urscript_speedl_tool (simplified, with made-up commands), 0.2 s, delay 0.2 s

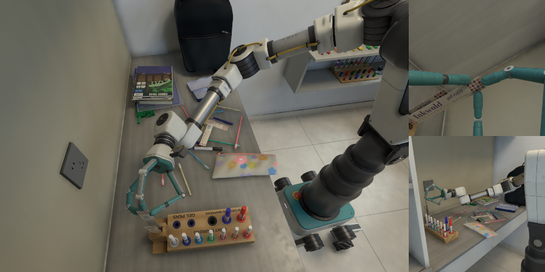R -155 477 131, -12 -3 -99, -86 -49 12, 22, tips 0 -17 167, 13 8 166, -16 11 168. Base. Camera 697, -2 79 61, 100 3 0

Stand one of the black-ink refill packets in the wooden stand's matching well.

speedl(in_tool([-0.029, -0.013, -0.001, 0.00, 0.00, 0.00]), a=5)
rq_move(245)
set_thumb([0.000, 0.000, 0.000])
set_index([0.000, 0.000, 0.000])
set_middle([0.000, 0.000, 0.000])
set_base([0.000, 0.000, 0.00])
